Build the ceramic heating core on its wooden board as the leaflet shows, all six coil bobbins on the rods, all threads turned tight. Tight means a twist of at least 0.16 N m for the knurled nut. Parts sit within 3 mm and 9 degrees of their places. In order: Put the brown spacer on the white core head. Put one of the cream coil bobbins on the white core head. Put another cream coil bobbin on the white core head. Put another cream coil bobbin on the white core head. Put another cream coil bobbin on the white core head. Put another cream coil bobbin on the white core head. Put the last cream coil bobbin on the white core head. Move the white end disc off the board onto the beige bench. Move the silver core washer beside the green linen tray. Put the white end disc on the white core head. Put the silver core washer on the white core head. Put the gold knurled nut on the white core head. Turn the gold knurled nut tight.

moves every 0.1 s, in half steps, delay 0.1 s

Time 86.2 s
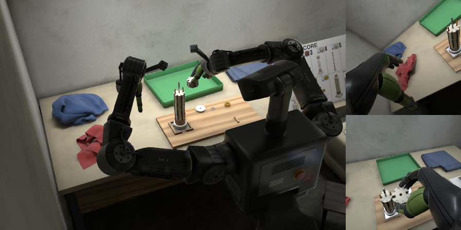C538 R509722591446583514525500597038t515519624i524573625m506572625r490543556l478541551e599694585 L456713543500600500537500407096t515512623i521394624m504394625r487393622l472396602e451695452

R500492503
hold
hold
R488498506
R472498514502500504500
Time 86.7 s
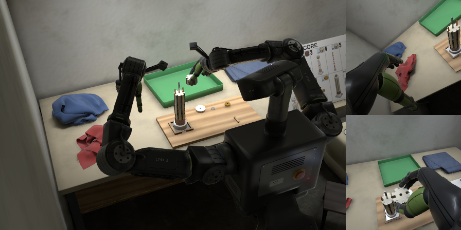C538 R508720592446583514524500597038t515519624i524573625m506572625r490543556l478541551e599694585 L456713543500600500537500407096t515512623i521394624m504394625r487393622l472396602e451695452

R456500523504500505500
R451502526504502505500
R460504520504502505500
R475504511
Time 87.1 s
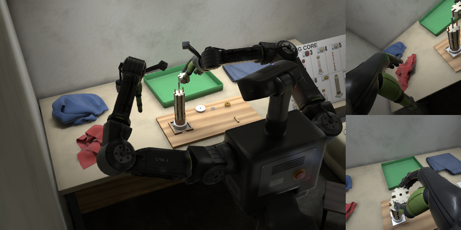C538 R499721597444581516525498597038t515519624i524573625m506573625r490543556l478541551e592696583 L456713543500600500537500407096t515512623i521394624m504394625r487393622l472396602e451695452

R489508505
R497512500
R501512498
R502510497
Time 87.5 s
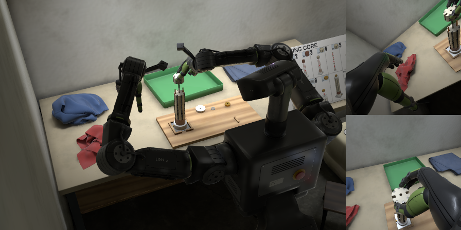C538 R496724598443580517525498597038t515519624i524573625m506572625r490543556l478541551e590698584 L456713544500600500537500407096t515512623i521394624m504394625r487393622l472396602e451695452

R504506498
hold
hold
hold
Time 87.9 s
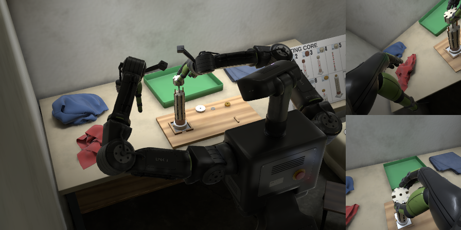C538 R496725598443580517525498597038t515519624i524573625m506573625r490543556l478541551e590698584 L456713544500600500537500407096t515512623i521394624m504394625r487393622l472396602e451695452

R503510500e498498499
R503522500
R503526500
R503526500
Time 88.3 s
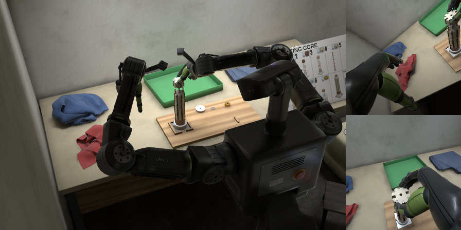C538 R496729598443580517525498597038t515519624i524573625m506573625r490543556l478541551e590699585 L456713543500600500537500407096t515512623i521394624m504394625r487393622l472396602e451695452

R503526500
R503528500
R503524500
R503516500
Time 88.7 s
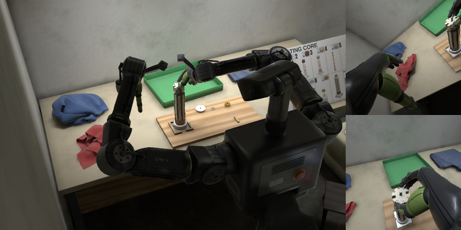C538 R496736598443580517525498597038t515519624i524572625m506572625r490543556l478541551e590703586 L456713543500600500537500407096t515512623i521394624m504394625r487393622l472396602e451695452

R503508500
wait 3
Rt502518496i499491498m500491497
Rt499500500i500499500m500499500
Rt500498500i500502500m500502500
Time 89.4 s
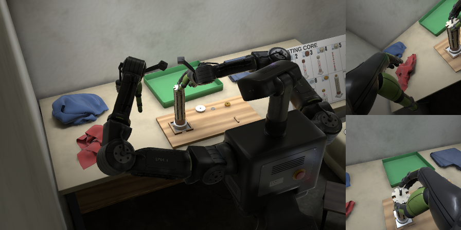C538 R496737598443580517525498597039t515519624i524572625m506573625r490543556l478541551e590703586 L456713543500600500537500407096t515512623i521394624m504394625r487393622l472396602e451695452

Rt500497500i500504500m500504500
Rt501491500i500511500m500511500r500499502l500499501
Rt501491500m500511500r500496503l501497503
Rt501494500i500506500m500507500r500499505l500498505
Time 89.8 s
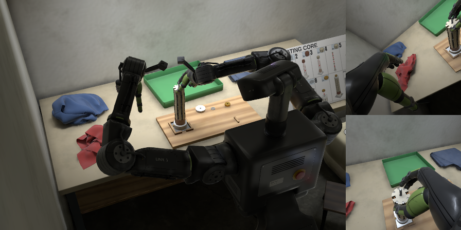C538 R496737599443580517525498597053t515512624i524580626m506580626r490542557l478541552e590703586 L456713543500600500537500407096t515512623i521394624m504394625r487393622l472396602e451695452

Rt500499500r500499504l500499503
R511498495t500502500m501499500r500502505l500500502
R528496493r500499505l501500502
R543494492498496499500
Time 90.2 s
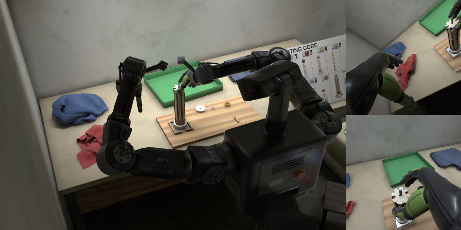C538 R497737598443580517525498597059t515509624i524583625m506584626r490541562l478539556e592703587 L456713543500600500537500407096t515512623i521394624m504394625r487393622l472396602e451695452

R556496491498492496500r500499503e548490513
R554504500497486490500l500500502
R544516515496478485500
R533526526497472480500l500500502
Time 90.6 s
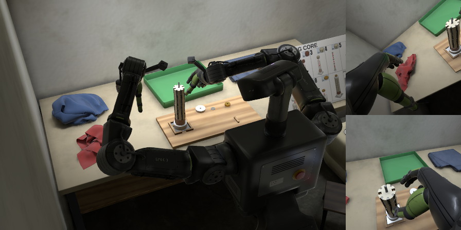C538 R507737597445583511517498598058t515510624i524583625m507583626r490540566l479539558e603703590 L456713543500600500537500407096t515512623i521394624m504394625r487393622l472396602e451695452

R524532532497470480500
R518534536499470482500
R514534538500470480500
R513534537503470480500
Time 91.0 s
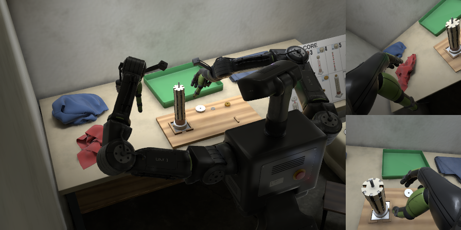C538 R513745604457590499495499600058t515510624i524583625m507583626r490540566l479539559e611708593 L456713544500600500537500407096t515512623i521394624m504394625r487393622l472396602e451695452

R511534535503470480500
R510536537503470482500e509512504
R509536539504470481500
R510536537506472482500
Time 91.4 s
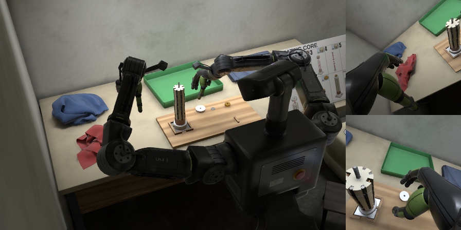C538 R515754612472596493472499596058t515510624i524583625m507583626r490540566l479539559e613711594 L456713544500600500537500407096t515512623i521394624m504394625r487393622l472396602e451696452

R508540536507470483500
R508542536507470483500
R507542535509470481500
R505544531510470483500
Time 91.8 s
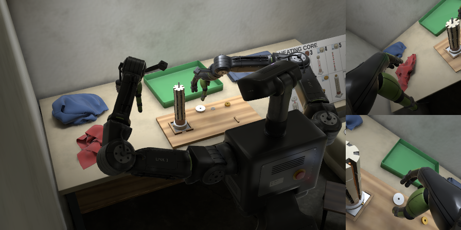C538 R517763621488599493452500587058t515510624i524583625m507583626r490540566l479539559e612716595 L456713544500600500537500407096t515512623i521394624m504394625r487393622l472396602e451696452

R506546529511472485500
R506544522510478490500
R505536514508484493500
R504524505505490496500
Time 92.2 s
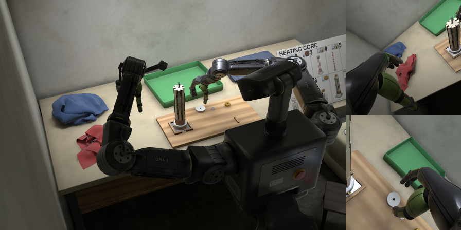C538 R518773627499600499436500577058t515510624i524583625m507583626r490540566l479539559e611721596 L456713544500600500537500407096t515512623i521394624m504394625r487393622l472396602e451696452

R503510500
hold
R501498498500500500500
hold
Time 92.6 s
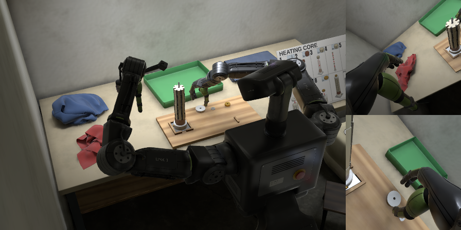C538 R518776627500600500434500575058t515510624i524583625m507583626r490540566l479539559e611722596 L456713543500600500537500407096t515512623i521394624m504394625r487393622l472396602e451696452

hold
R504514498e500500500
R506532499
R504540501
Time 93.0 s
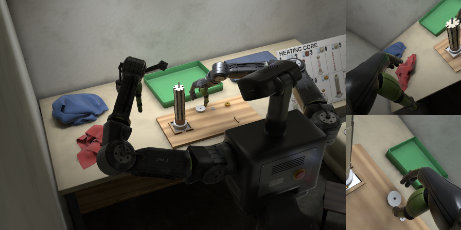C538 R518778627500600500434500575058t515510624i524583625m507583626r490540566l479539559e611723596 L456713543500600500537500407096t515512623i521394624m504394625r487393622l472396602e451695452

R504540501
R504530498
R504518498
R501508498
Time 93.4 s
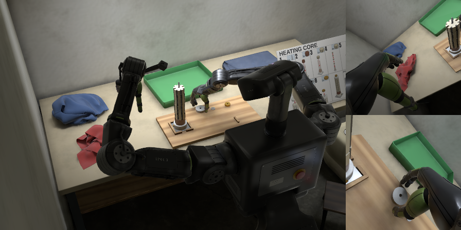C538 R519786627500600500434500575058t515510624i524583625m507583626r490540566l479539559e611727596 L456713544500600500537500407096t515512623i521394624m504394625r487393622l472396602e451695452

hold
hold
hold
Rt500505500i500495500m500495500
hold
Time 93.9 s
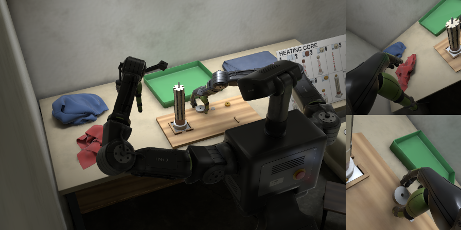C538 R519787627500600500434500575057t515511624i524582625m507583626r490540566l479539559e610727596 L456713544500600500537500407096t515512623i521394624m504394625r487393622l472396602e451696452

Rt500505500i500495500m500495500
Rt500504500i500495500m500494500
Rt500504500i500495500m500494500
Rt500504500i500495500m500494500
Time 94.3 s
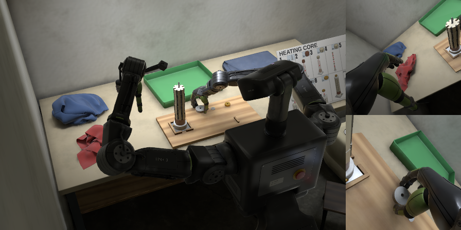C538 R519787627500600500434500575044t515517624i524576626m507575626r490540566l479539559e610727596 L456713544500600500537500407096t515512623i521394624m504394625r487393622l472396602e451695452

Rt500504500i500495500m500499500
Rt500499500i500495500
Ri500495500
Rt500507499i500497499m499494498r500500499
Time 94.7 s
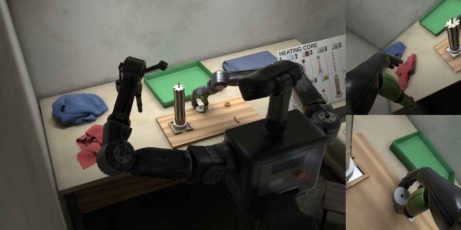C538 R519787627500600500434500575042t515517625i524572626m507575626r490540566l479539559e610727596 L456713544500600500537500407096t515512623i521394624m504394625r487393622l472396602e451695452

Rt501523496i499492498m499489497r500500497l500501498
Rt502528493i499490497m499487496l501500497
R503490500t502526494r500500497
R503476500t502526493i498488497m500486496r500500497l501501498
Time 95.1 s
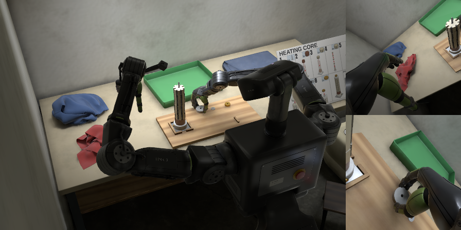C538 R519786627500600500434500575037t516520624i524571625m506573625r490540563l479539557e610727596 L456713544500600500537500407096t515512623i521394624m504394625r487393622l472396602e451695452

R501454496i498487497r500500497l501500498
R500436490t501527493m500485496r500500497l500500498e498462496
R495420484m500485495r500500497l500500498
R491408476t501528492i498486496l500500498
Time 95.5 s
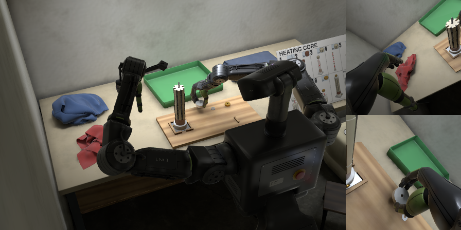C538 R518776626500600500434500575037t516519624i524570625m506573626r490540560l479539555e611722596 L456713544500600500537500407096t515512623i521394624m504394625r487393622l472396602e451696452

R485400469t501529492m500485495r500501497l500501498
R483402465t502530491l500501498
R483404465i498486496m500484494e477446483
R483404463t502531490r499501499l500501499e477444481
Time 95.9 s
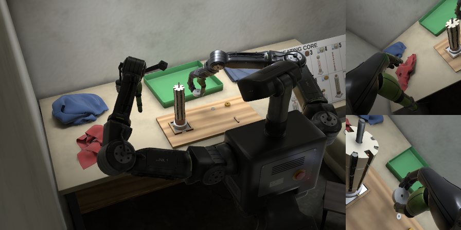C538 R514756619500600500434500575037t515519624i524570625m506573625r490541557l479541552e608712594 L456713543500600500537500407096t515512623i521394624m504394625r487393622l472396602e451696452

R481404459i498485496m499483494l500501499e474448478
R479408457e469452475
R478410459t502533490i498484496r500501499
R478416459501500498500
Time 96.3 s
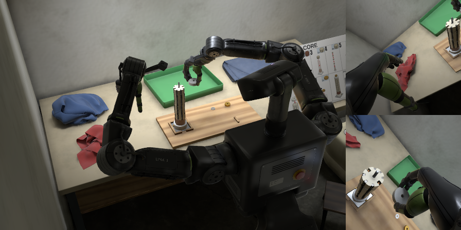C538 R509735611500600500434500575037t515520624i523570625m506573625r490542557l478542551e603701589 L456713544500600500537500407096t515512623i521394624m504394625r487393622l472396602e451696452

R479432465t502534489m500482493r500501499
R481454471m500482494
R487474481
hold
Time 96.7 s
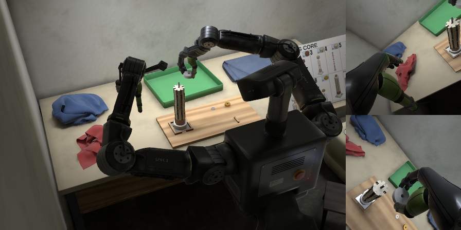C538 R504723604500600500434500575037t515520624i523570625m506573625r490543556l478542551e596694584 L456713543500600500537500407096t515512623i521394624m504394625r487393622l472396602e451695452

hold
hold
hold
R490496490498500499500
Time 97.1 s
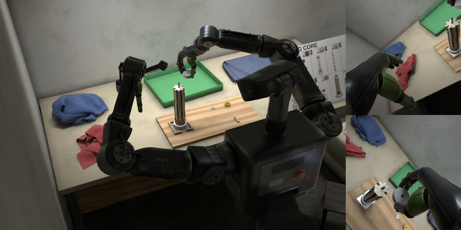C538 R504723604500600500434500575037t515520624i523570625m506573625r490543556l478542551e595693583 L456713544500600500537500407096t515512623i521394624m504394625r487393622l472396602e451695452

R476496482498500496500
R462496474496500495500
R458496472496500495500
R469500478
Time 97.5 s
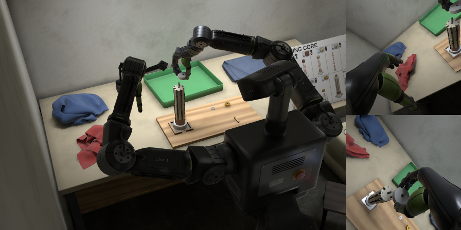C538 R498722600503600498434504575037t515520624i523570625m506573625r490543556l478542551e588693580 L456713543500600500537500407096t515512623i521394624m504394625r487393622l472396602e451695452

R485506484
R498510493
R502512497
R503512500e500500500
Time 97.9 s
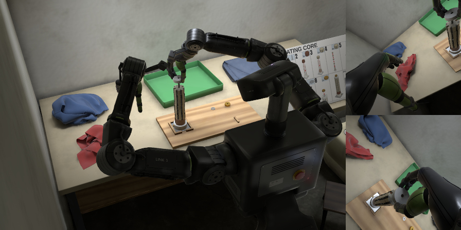C538 R494725597504600497434505575037t515520624i523570625m506573625r490543556l478542551e583694578 L456713544500600500537500407096t515512623i521394624m504394625r487393622l472396602e451695452

R501514498
R503516500
R504518498
R504524501
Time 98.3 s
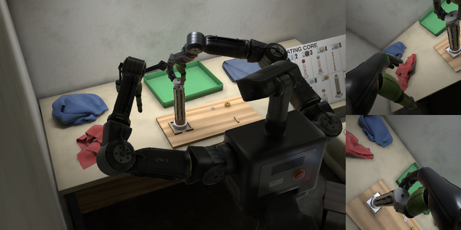C538 R494727597504600498433504575037t515520624i523570625m506572625r490543556l478542551e584695578 L456713543500600500537500407096t515512623i521394624m504394625r487393622l472396602e451695452

R504530501
R504530501
hold
Rt500534489
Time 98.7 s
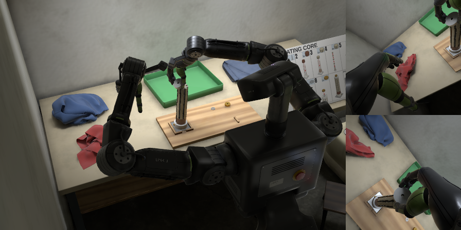C538 R494731597504600497434505575037t516520624i523570625m506572625r490543556l478542551e584696580 L456713543500600500537500407096t515512623i521394624m504394625r487393622l472396602e451695452

hold
hold
hold
hold
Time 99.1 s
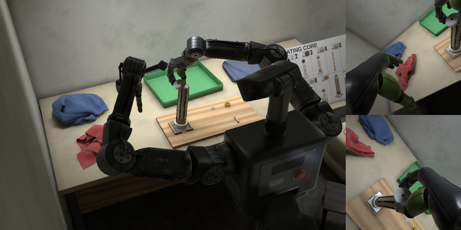C538 R494732597504600497434505575037t515520624i523570625m506573625r490543556l478542551e584696580 L456713543500600500537500407096t515512623i521394624m504394625r487393622l472396602e451695452

R504496501
hold
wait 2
Rt500518496i499492498m500490497
Rt500499500i500499500m500499500
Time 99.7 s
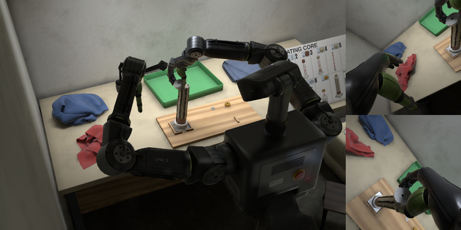C538 R494731597504600497434505575037t514520624i523570625m506573625r490543556l478542551e585696580 L456713543500600500537500407096t515512623i521394624m504394625r487393622l472396602e451695452

Rt500498500i500502500m500502500
Rt500496500i500504500m500504500
Rt500492500i500512500m500511500r500499502l500499501
Rt500490500i500514500m500512500r500497503l501497503
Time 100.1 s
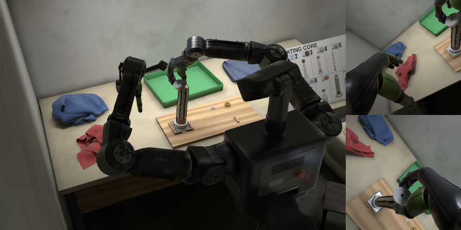C538 R494731597504600497434505575047t515515624i523575626m506577626r490542556l478542551e585696580 L456713544500600500537500407096t515512623i521394624m504394625r487393622l472396602e451695452

Rt500494500m500507500r500498506l501498505
Rt500499500i500503500m500501500r500499504l500499503
Rr500500503l500500502
Rr500500502l500500502
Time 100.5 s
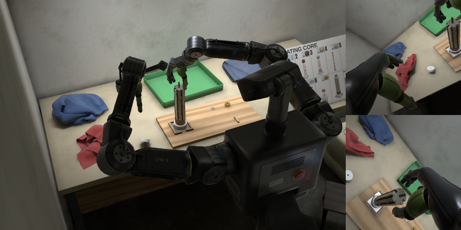C538 R494731597504600497434505575060t515509624i523585626m506584626r490540561l478539555e585696580 L456713544500600500537500407096t515512623i521394624m504394625r487393622l472396602e451695452

R502492497r500500502
R502480497r500500502
R504464498r500500502l500500502
R503450500r500500502
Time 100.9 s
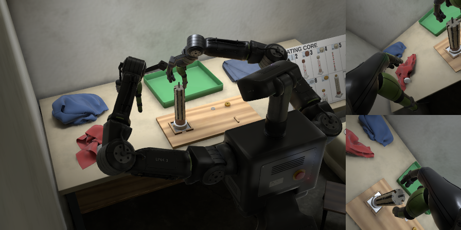C538 R494728597504600497434505575059t515510624i523584626m506584626r490540564l478539557e584695579 L456713544500600500537500407096t515512623i521394624m504394625r487393622l472396602e451695452

R503448500r500500502
R504458498l501500501
R502472497r500500501
hold
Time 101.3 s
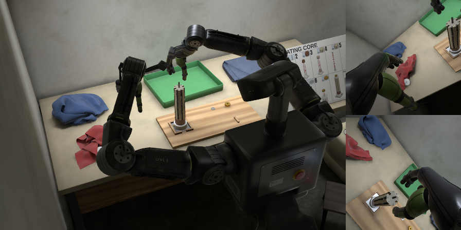C538 R494719597504600497434505575059t515510624i523584626m506584626r490540566l479539559e583692576 L456713543500600500537500407096t515512623i521394624m504394625r487393622l472396602e451695452

R503496500
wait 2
Ri500501500m500499499
Rt500495501i498506501m500489496
Rt500487500i495514500m499470480
